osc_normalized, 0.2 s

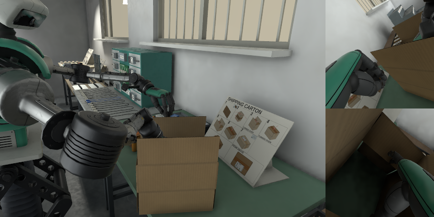R 459 -239 124, -2 -1 -100, 92 -39 -1, 96, tips 12 -28 115, 27 143 97, 5 142 113, -17 145 98, -39 125 84. L 535 -68 260, 18 -43 -89, -34 82 -46, 0, tips 13 -42 123, 22 -50 125, 4 -51 125, -12 -51 122, -28 -53 109. Base. Camera 104 -823 574, 46 83 -31, 88 -48 1

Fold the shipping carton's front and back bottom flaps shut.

[0.050, -0.021, 0.003, 0.000, 0.000, 0.000, -1.00, 0.000, 0.000, 0.000, 0.000, 0.000, 0.000, 0.000, 0.000, 0.000, 0.000, 0.000, 0.000, 0.000, 0.000, 0.000, 0.000, 0.000, 0.000, 0.000, 0.000, 0.000, 1.00, 0.000, 0.000, 0.000, 0.000, 0.000, 0.000, 0.000, 0.000, 0.000, 0.000, 0.000, 0.000, 0.000, 0.000, 0.000, 0.000, 0.000, 0.000]
